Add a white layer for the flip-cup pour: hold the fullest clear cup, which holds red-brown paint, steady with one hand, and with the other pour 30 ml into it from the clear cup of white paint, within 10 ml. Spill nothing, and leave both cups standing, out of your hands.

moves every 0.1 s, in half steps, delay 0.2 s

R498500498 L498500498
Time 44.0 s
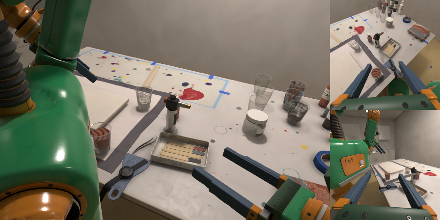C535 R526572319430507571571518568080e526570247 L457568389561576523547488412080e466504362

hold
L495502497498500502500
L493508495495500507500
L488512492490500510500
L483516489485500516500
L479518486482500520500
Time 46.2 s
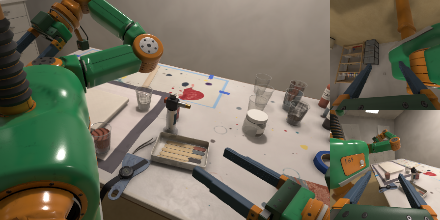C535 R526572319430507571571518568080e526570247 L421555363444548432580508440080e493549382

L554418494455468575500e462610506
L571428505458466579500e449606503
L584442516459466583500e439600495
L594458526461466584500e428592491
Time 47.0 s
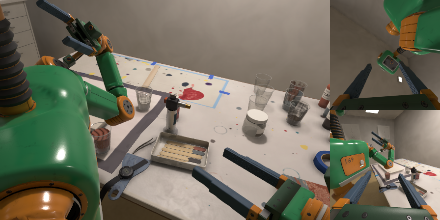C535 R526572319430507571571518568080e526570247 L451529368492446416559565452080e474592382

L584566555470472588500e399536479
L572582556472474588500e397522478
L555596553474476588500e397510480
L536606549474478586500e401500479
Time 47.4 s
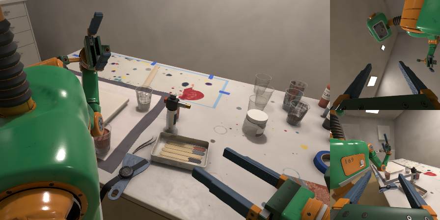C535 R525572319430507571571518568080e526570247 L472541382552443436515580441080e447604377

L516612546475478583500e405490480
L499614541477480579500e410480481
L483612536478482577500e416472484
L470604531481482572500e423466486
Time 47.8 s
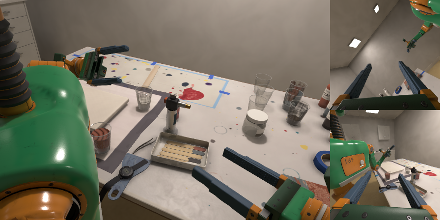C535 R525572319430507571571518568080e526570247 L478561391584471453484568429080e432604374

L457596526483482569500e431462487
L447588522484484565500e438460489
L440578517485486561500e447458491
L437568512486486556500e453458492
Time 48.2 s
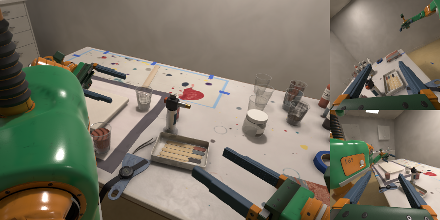C535 R525572319430507571571518568080e526570247 L471583398594512467465542416080e415597371

L437556510488486550500e459458493
L440546507490488545500e466460495
L442538505491490541500e473464498
L448530503491492535500e479468498
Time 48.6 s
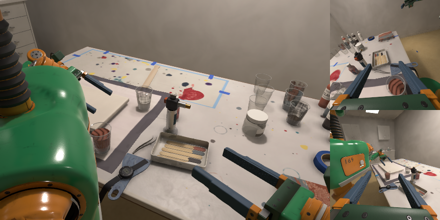C535 R525572319430507571571518568080e526570247 L457598402584548474462516409080e403586369

L453522502494492530500e483472498
L462516502495494524500e485476499
L471512500496496519500
L480508500499496513500
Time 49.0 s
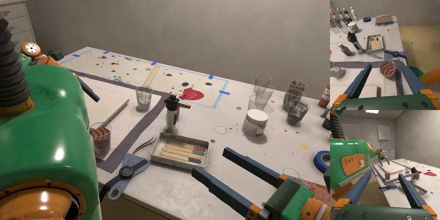C535 R525572319430507571571518568080e526570247 L448603403574563475465504406080e400581368

L487504499499498506500
hold
hold
hold
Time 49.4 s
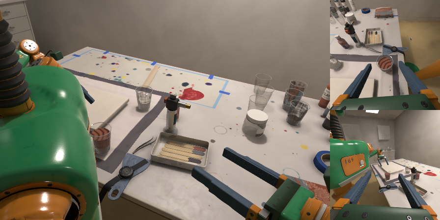C535 R525572319430507571571518568080e526570247 L444604403569568476467500406080e399578368

hold
hold
L499498496
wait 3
L502512498
L503526497
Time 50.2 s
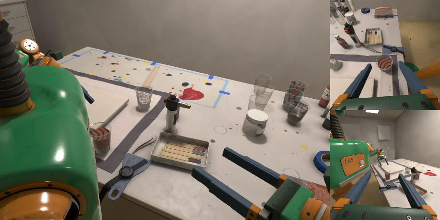C535 R525572319430507571571518568080e526570247 L445604403569568476467500406080e398578368

L508544498
L514560497
L519572492
L522574489
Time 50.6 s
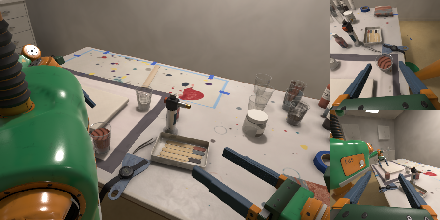C535 R525572319430507571571518568080e526570247 L446610403569568476467500406080e399581367

L528570488502502502500
L532562487
L534548486
L532536487500500502497
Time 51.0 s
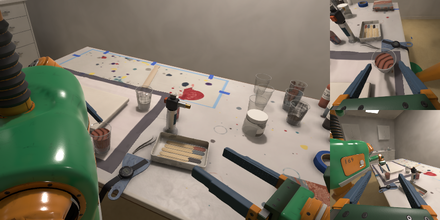C535 R525572319430507571571518568080e526570247 L451625402569568476467500406080e403587365

L524526489
L515516493
hold
hold
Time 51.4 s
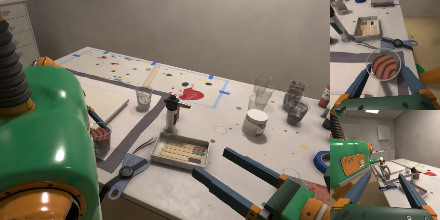C535 R525572319430507571571518568080e526570247 L457634399568569476467500406077e406591363

L498500498
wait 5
L498500500
hold
hold
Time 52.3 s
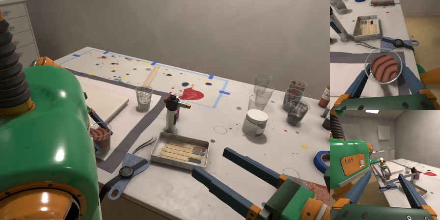C535 R525572319430507571571518568080e526570247 L458635399568569476467500406077e407592363

hold
L498500498500500500497
L498500500
L500500500500500500497
hold
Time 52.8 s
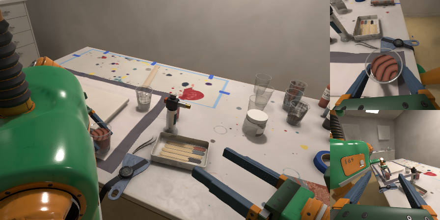C535 R525572319430507571571518568080e526570247 L458635399568569476467500406074e407592363

L500500498500500500497
hold
L498500498500500498497
hold
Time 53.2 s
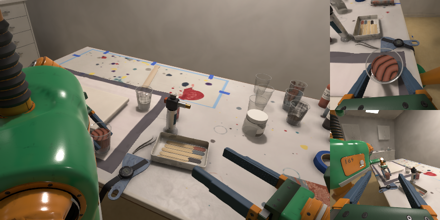C535 R525572319430507571571518568080e526570247 L458635399568569476467500406068e407592363

L498498500500500500497
hold
L500500498
hold
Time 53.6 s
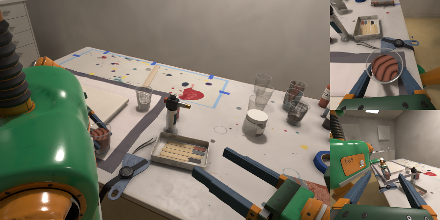C535 R525572319430507571571518568080e526570247 L458635400569569475467499406065e407592363

L500500498502500500497
hold
hold
L498494498
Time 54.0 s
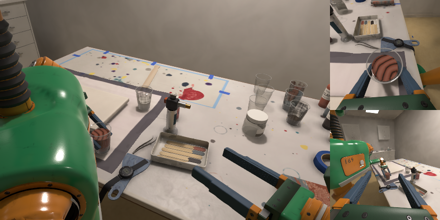C535 R525572319430507571571518568080e526570247 L458635400569569476467500406064e407592363

L498488498
L500478498
L502470498
L509464494500502500500
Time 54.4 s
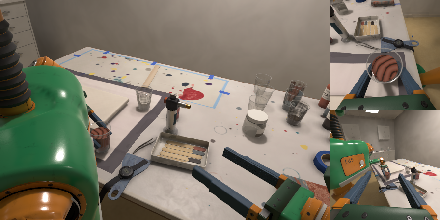C535 R525572319430507571571518568080e526570247 L458633399569569476467500406064e406591363

L520464487500504500500
L532468479500506498500
L545472472500508498500
L558480465500512498500
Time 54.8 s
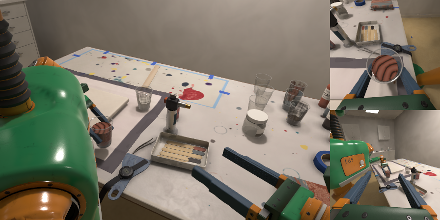C535 R525572319430507571571518568080e526570247 L461626398568569474465500406063e405590364

L569488458502516498500
L576494453502516498500
L579498450500516498500
L581498449500518498500
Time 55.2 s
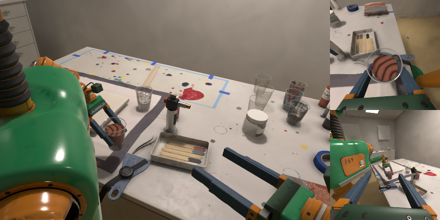C535 R525572319430507571571518568080e526570247 L476623388564569467455500411063e408592366

L581496449500518498500
L579496450499516496500e550524532
L577500450499516496500e557524528
L570506456502516498500
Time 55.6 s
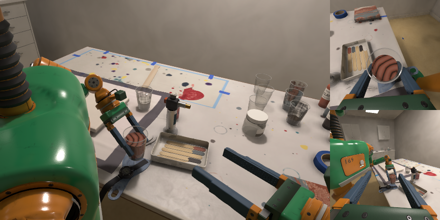C535 R526572319430507571571518568080e526570247 L491624379560569460445499417063e414595372

L559512460502514498500
L546520469500510498500
L534526476500508498500
L521532485
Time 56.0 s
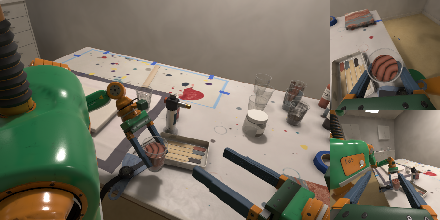C535 R526572319430507571571518568080e526570247 L506626370556569454436500423063e426599378

L510534492
L501528496500500498500
L498520498
L498512500
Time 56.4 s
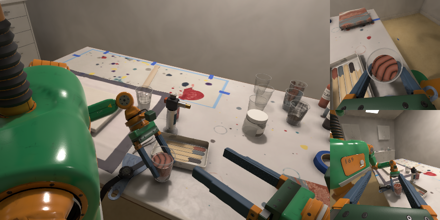C535 R526572319430507571571518568080e526570246 L510634367555569452434500424063e430602377

L498508498
hold
hold
hold
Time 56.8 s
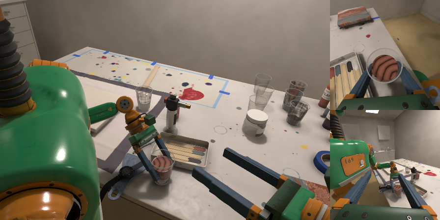C535 R526572319430507571571518568080e526570247 L510636367555568452435500424063e430602376

hold
L498500500
L498502500
L500504500
L498498498
L498498498
hold
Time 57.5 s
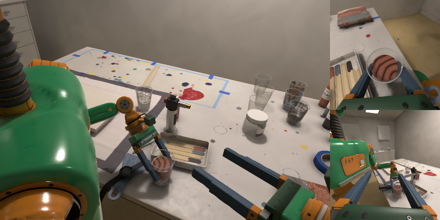C535 R525572319430507571571518568080e526570247 L510636367555568452435500424064e430602376

hold
hold
hold
L500500498500500500505
hold
